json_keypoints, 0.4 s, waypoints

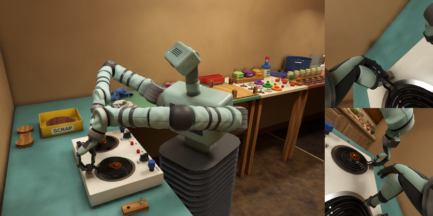R 491 -213 134, 20 15 -97, 78 57 25, 70, tips 12 -2 105, 20 81 106, 6 80 105. L 598 -95 106, -10 10 -99, -96 25 12, 13, tips 12 -29 104, 21 -55 105, 4 -55 106. Base. Camera 981 645 663, -68 -63 -37, -69 73 1
{"right": {"points": [467.0, -230.7, 250.7, 455.1, -239.0, 123.3, 525.9, -187.1, 145.5], "thumb": [12.4, -2.4, 104.6], "index": [20.3, 80.8, 105.7], "middle": [5.5, 80.5, 105.0]}, "left": {"points": [609.6, -107.2, 224.8, 582.2, -91.1, 108.0, 613.8, -99.3, 104.1], "thumb": [11.9, -29.4, 104.2], "index": [20.9, -54.9, 104.8], "middle": [3.7, -54.9, 105.7]}, "base": [0.0, 0.0, 0.000]}

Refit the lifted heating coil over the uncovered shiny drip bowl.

{"right": {"points": [466.9, -230.7, 250.7, 455.1, -238.9, 123.3, 525.9, -187.0, 145.5], "thumb": [12.5, -2.8, 104.2], "middle": [5.6, 80.3, 105.0]}, "left": {"points": [611.9, -107.0, 224.3, 590.7, -92.3, 106.7, 609.7, -98.0, 104.3], "thumb": [13.7, -56.2, 90.5], "index": [19.7, -47.6, 103.0], "middle": [4.7, -44.3, 102.6]}, "base": [0.0, -0.1, 0.000]}
